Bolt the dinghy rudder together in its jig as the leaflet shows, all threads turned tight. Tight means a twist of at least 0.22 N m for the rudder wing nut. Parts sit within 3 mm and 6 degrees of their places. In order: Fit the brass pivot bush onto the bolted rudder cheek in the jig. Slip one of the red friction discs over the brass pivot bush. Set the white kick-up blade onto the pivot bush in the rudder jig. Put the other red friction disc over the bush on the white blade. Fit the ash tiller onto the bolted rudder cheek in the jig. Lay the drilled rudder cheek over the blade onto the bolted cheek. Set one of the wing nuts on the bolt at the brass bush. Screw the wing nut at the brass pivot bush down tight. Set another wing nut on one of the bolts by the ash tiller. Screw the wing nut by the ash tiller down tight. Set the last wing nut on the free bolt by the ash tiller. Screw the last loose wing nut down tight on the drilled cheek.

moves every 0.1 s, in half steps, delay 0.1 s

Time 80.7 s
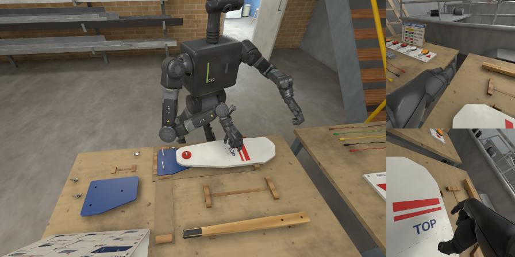C544 R553685406493599492574500433049t515503625i514591625m506544574r490540566l478539560e466668416 L627659426465582455421500561000t564404580i523420604m505416611r487422606l468431591e630639540

hold
hold
hold
hold
hold
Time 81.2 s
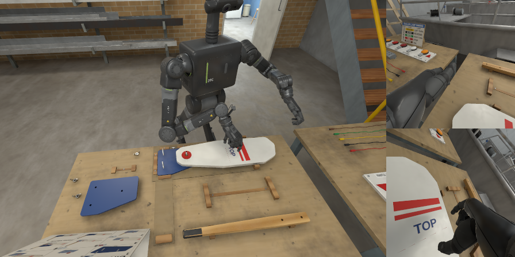C544 R553685406493599492574500433049t515503625i514591625m506544574r490540566l478539560e466668416 L627660426465582455421500561000t564404580i523420604m505416611r487422606l468431591e630638540

hold
Ri501500500
Rt500497500i502504500m499500509r500500503
Rt500492500i504510500m498512532r500499521l502496510
Rt500487499i505512499m498541547r498522548l500507535
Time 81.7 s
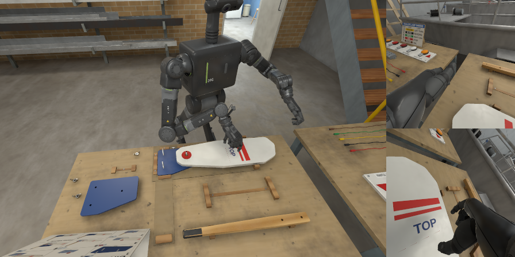C544 R553685406493599492574500433055t515499625i517595626m506544587r490539572l479537562e466668416 L627659426465582455421500561000t564404580i523420604m505416611r487422606l468431591e630639540

Rt500488498i504508499m499554538r496554551l495538547
Ri503506499m500547518r498565531l491562532
Rm500527502r500541508l492556508
Rm500512500r501520498l499528495
Rl501512495
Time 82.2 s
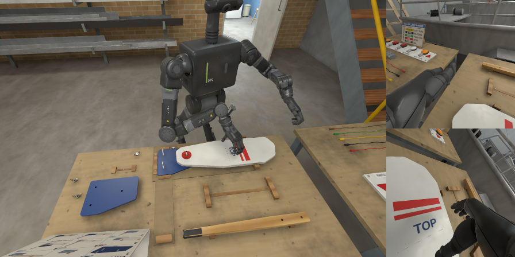C544 R553685406493599492574500433096t515488623i521606624m504604625r488602622l471599605e466668416 L627659426465582455421500561000t564404580i523420604m505416611r487422606l468431591e630639540

hold
Rr500502500 Lt504504503i500498504m500502499
Lt512528519i498492514m500510495r500507498l501502499
Lt502559536i495483519m500529485r501523489l503511496
Rl499502499 Lt470584541i494479514m501534474r502533473l507523486
